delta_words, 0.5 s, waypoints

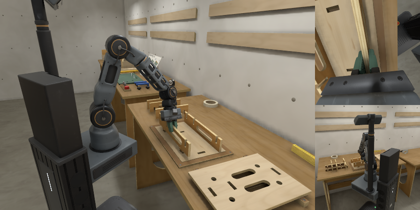R 78 481 893, 13 93 -34, -94 0 -35, 12. Base. Camera 563, 0 36 93, 100 0 0

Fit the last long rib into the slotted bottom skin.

R down 4 away 2 tipaway 0 close 12 B500500500
